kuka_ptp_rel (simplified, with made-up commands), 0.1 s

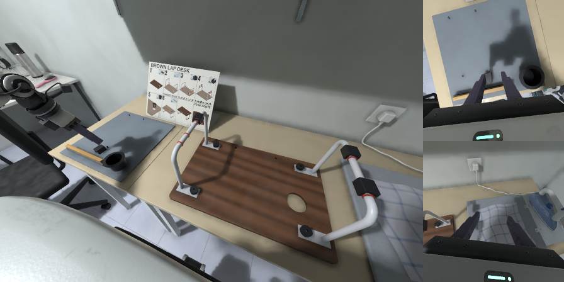R joints 129 89 -105 121 -109 85 51, 473 -466 279, 61 -23 -76, -35 -94 0, 80. L joints 86 102 -89 86 -82 72 -24, 356 645 94, 28 -4 -96, -11 -99 1, 45. Torso joints 269. Base. Head 22 45. Camera 146 31 501, 66 27 -70, 38 -93 0

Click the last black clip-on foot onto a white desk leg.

L: PTP_REL {A1 -0.34, A2 -0.32, A3 -0.45, A4 -1.64, A5 0.69, A6 -0.55, A7 -1.51}
